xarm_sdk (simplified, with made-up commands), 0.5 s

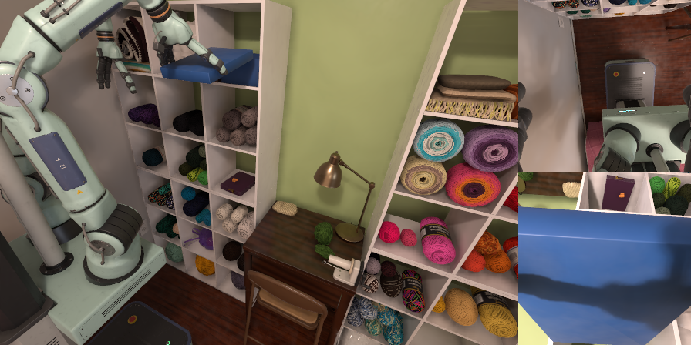R 432 -263 823, 63 0 -78, 0 100 0, 152, tips 0 -106 167, 15 107 166, -15 104 169. L 489 225 708, 0 0 -100, 0 -100 0, 152, tips 0 92 177, 15 -91 178, -15 -91 178. Camera -235 -813 922, 79 36 -49, 44 -90 4
right.set_servo_cartesian([431.7, -262.7, 823.4, -179.8, 39.0, -179.9])
right.set_gripper_position(850)
right.move_thumb(0.0, -106.3, 166.7)
right.move_index(15.2, 106.8, 165.5)
right.move_middle(-15.2, 103.6, 169.1)
left.set_servo_cartesian([489.3, 224.7, 707.6, 180.0, 0.0, 0.0])
left.set_gripper_position(850)
left.move_thumb(0.0, 92.0, 176.6)
left.move_index(15.2, -90.6, 178.0)
left.move_middle(-15.2, -90.6, 178.0)

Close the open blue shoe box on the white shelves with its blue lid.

right.set_servo_cartesian([517.5, -263.2, 848.9, -179.8, 48.3, -179.6])
right.move_thumb(0.0, -92.6, 173.9)
right.move_index(15.2, 99.2, 169.7)
right.move_middle(-15.2, 88.0, 176.0)
left.set_servo_cartesian([489.8, 224.7, 707.5, 180.0, 0.0, 0.0])
